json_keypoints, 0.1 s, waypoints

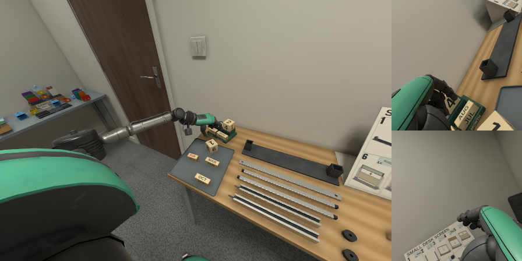R 268 -456 376, 83 50 -24, 56 -74 39, 96, tips 15 -12 123, 21 106 124, 4 106 125, -13 107 122, -28 104 102. L 595 311 96, 34 -16 -93, -69 63 -36, 43, tips 15 -7 124, 15 -87 125, 6 -44 74, -10 -41 66, -21 -39 60. Base. Head 36 32. Camera 139 53 532, 60 50 -63, 58 -81 -9
{"right": {"points": [168.0, -516.4, 405.1, 235.3, -413.5, 353.8, 300.0, -498.8, 398.5], "thumb": [15.0, -12.0, 123.1], "index": [21.1, 105.6, 124.2], "middle": [3.9, 106.3, 125.3], "ring": [-12.5, 106.7, 121.6], "little": [-28.1, 104.4, 102.2]}, "left": {"points": [554.5, 330.9, 207.0, 572.9, 331.0, 84.3, 616.6, 291.5, 107.1], "thumb": [15.2, -7.0, 124.2], "index": [15.1, -86.6, 125.4], "middle": [6.1, -43.6, 74.0], "ring": [-10.1, -40.6, 66.1], "little": [-21.1, -38.9, 59.6]}, "base": [0.0, 0.0, 0.000], "head": [0.626, 0.555]}

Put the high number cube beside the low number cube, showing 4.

{"right": {"points": [168.4, -516.8, 404.7, 235.9, -414.2, 353.0, 300.4, -499.4, 398.3]}, "left": {"points": [518.0, 330.2, 194.4, 558.0, 344.7, 77.9, 575.7, 287.1, 93.5], "thumb": [15.2, -7.1, 124.2], "index": [15.2, -86.1, 125.4], "middle": [6.2, -43.7, 73.7], "ring": [-10.1, -40.7, 66.3], "little": [-21.3, -38.9, 58.6]}, "base": [-0.1, 0.0, 0.001], "head": [0.612, 0.555]}
